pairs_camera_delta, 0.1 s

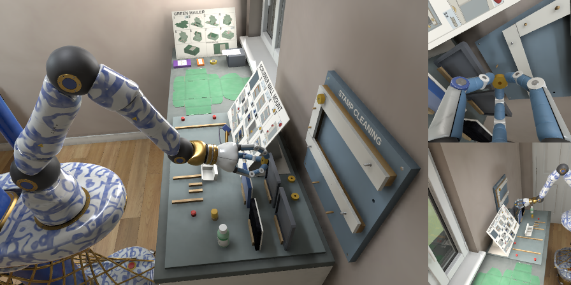R 146 55 808, 96 13 25, 23 15 -96, 20, tips 0 -18 145, 16 9 146, -15 8 146. Base. Camera 801, -4 -74 -67

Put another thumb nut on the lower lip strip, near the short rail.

position x=+39 y=-19 z=+9 rotation rx=-6.0 ry=+4.9 rz=-6.4 grip=-15 thumb thumb_x=+0 thumb_y=+15 thumb_z=-7 index index_x=-22 index_y=-12 index_z=-13 middle middle_x=+22 middle_y=-10 middle_z=-13 | base forward=+0 left=+0 turn_left=+0.0
